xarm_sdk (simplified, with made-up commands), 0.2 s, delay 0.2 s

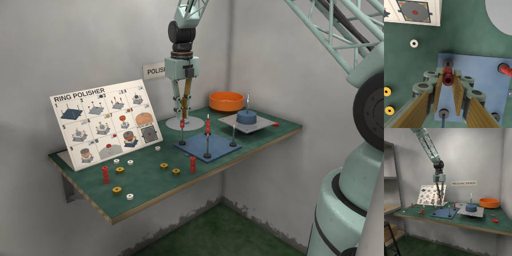R 871 -201 158, 0 0 -100, -6 -100 0, 18. Base. Camera -85 608 625, 68 -62 -39, -67 -74 1
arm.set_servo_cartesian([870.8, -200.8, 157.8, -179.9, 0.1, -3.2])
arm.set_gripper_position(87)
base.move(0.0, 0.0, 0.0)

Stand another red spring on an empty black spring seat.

arm.set_servo_cartesian([870.4, -200.4, 98.6, -179.9, -0.1, -3.2])
arm.set_gripper_position(37)
base.move(-0.1, 0.0, 0.0)
